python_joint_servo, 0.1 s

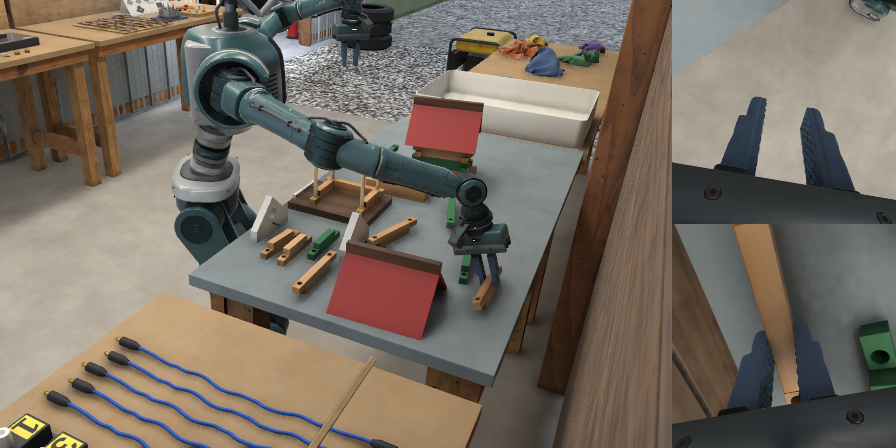R joints 80 50 -97 47 -96 57 -58, 612 -523 30, 30 -18 -94, -81 47 -35, 17. L joints 120 77 -95 113 -75 109 -35, 363 370 282, 0 2 -100, -95 -30 0, 28. Torso joints 430. Base. Camera 200 -1610 736, 6 88 -47, 100 -5 4
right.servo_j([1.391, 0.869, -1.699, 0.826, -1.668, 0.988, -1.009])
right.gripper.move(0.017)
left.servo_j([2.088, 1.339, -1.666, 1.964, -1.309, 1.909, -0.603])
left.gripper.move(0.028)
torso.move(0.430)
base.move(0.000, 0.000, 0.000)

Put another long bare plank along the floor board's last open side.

right.servo_j([1.417, 0.884, -1.699, 0.853, -1.676, 1.014, -1.000])
right.gripper.move(0.001)
left.servo_j([2.088, 1.340, -1.666, 1.965, -1.309, 1.909, -0.603])
